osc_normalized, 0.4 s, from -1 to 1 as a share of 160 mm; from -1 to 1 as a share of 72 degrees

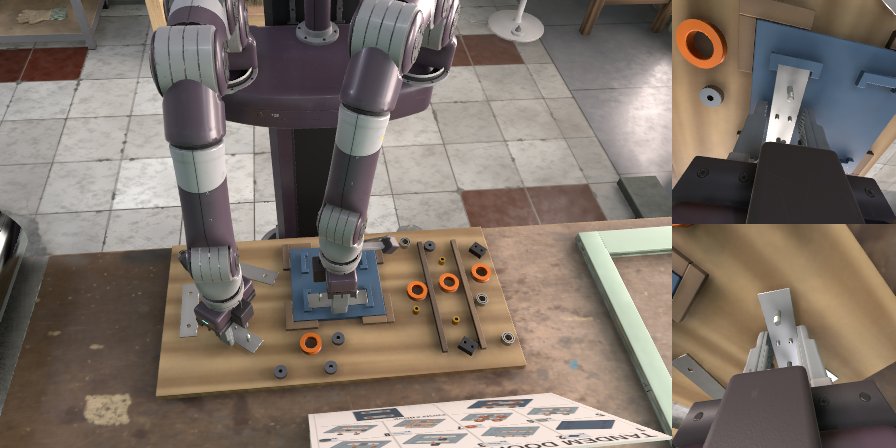R 487 -191 30, -1 1 -100, 80 -60 -1, 29. L 440 1 40, 0 0 -100, -100 -1 0, 38. Base. Camera 938 -75 899, -61 8 -79, 10 100 3

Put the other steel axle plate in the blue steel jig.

[-0.027, 0.043, 0.201, 0.001, 0.000, 0.014, 1.00, -0.015, 0.046, 0.176, 0.002, -0.003, -0.019, 0.19, 0.000, 0.000, 0.000]
